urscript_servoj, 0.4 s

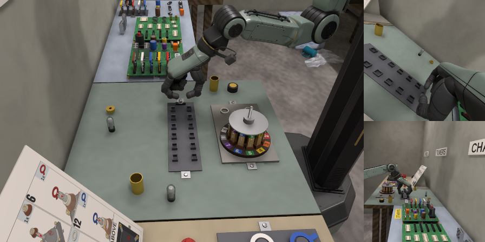R joints -32 3 104 -12 -71 19, 536 258 35, 1 1 -100, 97 23 2, 9, tips 23 36 129, 24 76 131, 8 53 90, -13 49 80. Torso joints 670. Camera 454 967 572, 9 -74 -66, -99 -12 1
servoj([-0.5534, 0.0521, 1.8129, -0.2031, -1.2340, 0.3330])
rq_move(235)
set_thumb([0.023, 0.036, 0.129])
set_index([0.024, 0.076, 0.131])
set_middle([0.008, 0.053, 0.090])
set_ring([-0.013, 0.049, 0.080])
set_torso([0.670])

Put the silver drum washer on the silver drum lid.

servoj([-0.5539, 0.0563, 1.7619, -0.2447, -1.1940, 0.3922])
set_thumb([0.023, 0.035, 0.128])
